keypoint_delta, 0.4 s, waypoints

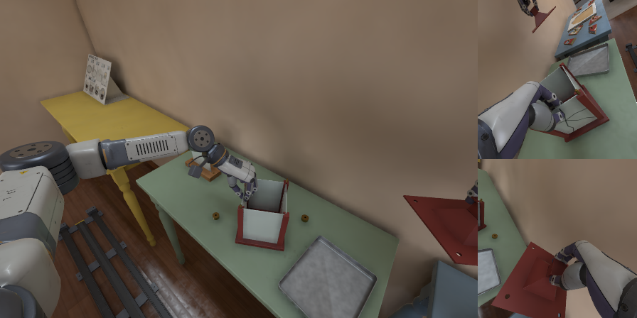R 455 305 233, 1 100 7, 17 -7 98, 24, tips 13 33 126, 24 73 128, 4 71 129, -10 40 66, -22 39 59. L 16 478 420, 12 99 -2, -98 12 17, 0, tips 15 -41 123, 24 -52 126, 6 -52 125, -10 -40 62, -21 -39 56. Base. Camera 1407, 0 62 78, 100 0 0

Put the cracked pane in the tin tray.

R500499500502498514497500485t503537485i498482496m500483495r500500499l501500500 L505336495499501500499501501t507458473i493524486m498522486r499499495l500499496 B500500500
